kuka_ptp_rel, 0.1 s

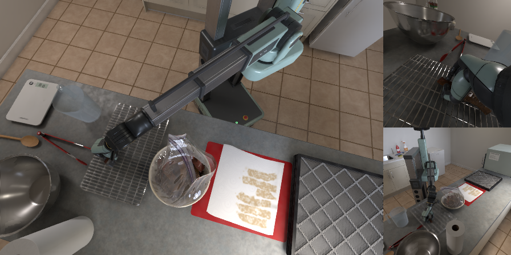R joints 80 93 204 183 -23 -57 66, 164 -913 17, 24 -23 -94, -69 -72 0, 4, tips 17 32 107, 18 58 108, 6 43 71, -10 41 63. Torso joints 568. Camera 394 -646 697, -25 15 -96, 49 87 1

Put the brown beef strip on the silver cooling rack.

GRIP(19.5)
SET_thumb({thumb_x -0.1, thumb_y -1.7, thumb_z -0.2})
SET_index({index_x -0.1, index_y 1.5, index_z -0.6})
SET_middle({middle_x 0.0, middle_y 0.0, middle_z 0.9})
